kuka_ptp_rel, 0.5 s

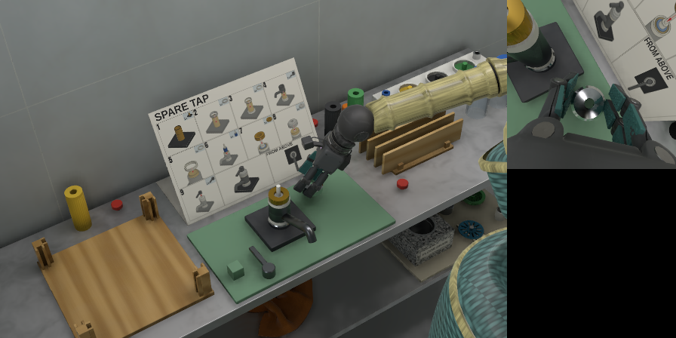R joints 108 29 73 110 87 50 30, 732 100 73, 29 41 -87, 81 -58 0, 56. Torso joints 512. Camera -526 697 1390, 69 -25 -67, -38 -92 -5

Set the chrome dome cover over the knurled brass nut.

PTP_REL {A1 7.28, A2 -6.33, A3 2.73, A4 -0.16, A5 0.33, A6 7.47, A7 19.89}
GRIP(46.4)
